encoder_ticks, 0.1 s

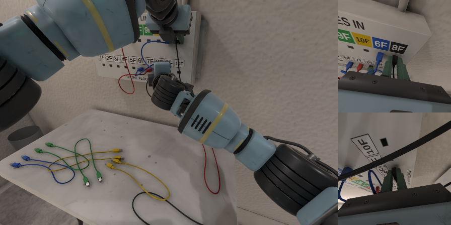R joints 113 -1 -62 66 -6 -51 -26, 787 62 1060, 98 21 0, 0 0 -100, 12. L joints 146 4 -76 50 67 -63 -147, 763 -8 1173, 82 -28 -50, -32 -95 0, 14. Torso joints 282. Base. Head 2 31. Camera 243 3 1206, 86 3 -52, 3 -100 0
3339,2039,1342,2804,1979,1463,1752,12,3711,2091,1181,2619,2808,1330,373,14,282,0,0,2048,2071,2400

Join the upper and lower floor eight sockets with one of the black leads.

3337,2041,1342,2814,1977,1450,1753,0,3712,2094,1181,2625,2807,1326,377,0,282,0,0,2048,2071,2400
